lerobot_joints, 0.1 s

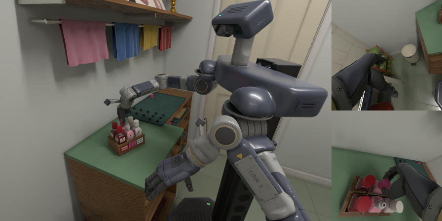R joints 38 80 -90 88 45 -104 110, 542 -258 165, 0 0 -100, 43 -90 0, 23, tips 14 29 124, 24 67 125, 6 68 125, -10 42 56, -22 42 51. L joints 101 61 -55 144 78 -102 27, 293 294 264, 0 0 -100, -100 0 0, 96, tips 15 12 123, 21 -106 124, 4 -106 125, -13 -107 122, -28 -104 102. Torso joints 583. Base. Camera 336 617 678, -5 -89 -45, -100 4 4
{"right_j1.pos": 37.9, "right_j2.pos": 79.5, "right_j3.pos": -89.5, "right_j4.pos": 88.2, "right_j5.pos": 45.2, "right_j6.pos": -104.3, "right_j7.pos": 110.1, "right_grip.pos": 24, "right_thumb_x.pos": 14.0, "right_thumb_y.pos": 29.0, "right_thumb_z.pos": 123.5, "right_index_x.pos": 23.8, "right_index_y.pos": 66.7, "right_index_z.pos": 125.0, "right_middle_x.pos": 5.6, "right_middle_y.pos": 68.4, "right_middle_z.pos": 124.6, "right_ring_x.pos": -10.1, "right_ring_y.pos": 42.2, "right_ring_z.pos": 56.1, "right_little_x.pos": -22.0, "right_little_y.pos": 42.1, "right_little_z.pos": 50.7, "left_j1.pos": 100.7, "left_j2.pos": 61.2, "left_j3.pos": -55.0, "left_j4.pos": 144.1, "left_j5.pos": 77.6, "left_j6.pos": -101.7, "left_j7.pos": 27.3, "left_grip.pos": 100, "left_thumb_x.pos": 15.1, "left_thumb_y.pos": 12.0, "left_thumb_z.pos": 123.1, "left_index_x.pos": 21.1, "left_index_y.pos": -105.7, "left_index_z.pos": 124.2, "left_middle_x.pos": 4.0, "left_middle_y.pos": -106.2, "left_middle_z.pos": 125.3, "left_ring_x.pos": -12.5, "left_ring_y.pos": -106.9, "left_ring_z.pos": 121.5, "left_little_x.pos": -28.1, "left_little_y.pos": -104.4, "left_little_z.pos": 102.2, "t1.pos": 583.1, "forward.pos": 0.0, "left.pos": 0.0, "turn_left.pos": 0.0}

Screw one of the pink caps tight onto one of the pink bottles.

{"right_j1.pos": 31.5, "right_j2.pos": 82.5, "right_j3.pos": -91.3, "right_j4.pos": 78.4, "right_j5.pos": 53.9, "right_j6.pos": -110.8, "right_j7.pos": 125.7, "right_grip.pos": 9, "right_thumb_x.pos": 19.0, "right_thumb_y.pos": 51.0, "right_thumb_z.pos": 115.5, "right_index_x.pos": 21.9, "right_index_y.pos": 54.2, "right_index_z.pos": 121.3, "right_middle_x.pos": 6.0, "right_middle_y.pos": 57.9, "right_middle_z.pos": 120.8, "right_ring_x.pos": -10.1, "right_ring_y.pos": 43.2, "right_ring_z.pos": 56.1, "right_little_x.pos": -21.6, "right_little_y.pos": 42.1, "right_little_z.pos": 50.5, "left_j1.pos": 100.7, "left_j2.pos": 61.2, "left_j3.pos": -54.8, "left_j4.pos": 144.2, "left_j5.pos": 77.8, "left_j6.pos": -101.7, "left_j7.pos": 27.4, "left_grip.pos": 100, "left_thumb_x.pos": 15.1, "left_thumb_y.pos": 12.0, "left_thumb_z.pos": 123.1, "left_index_x.pos": 21.1, "left_index_y.pos": -105.7, "left_index_z.pos": 124.2, "left_middle_x.pos": 4.0, "left_middle_y.pos": -106.2, "left_middle_z.pos": 125.3, "left_ring_x.pos": -12.5, "left_ring_y.pos": -106.9, "left_ring_z.pos": 121.5, "left_little_x.pos": -28.1, "left_little_y.pos": -104.4, "left_little_z.pos": 102.2, "t1.pos": 582.9, "forward.pos": 0.0, "left.pos": 0.0, "turn_left.pos": 0.0}
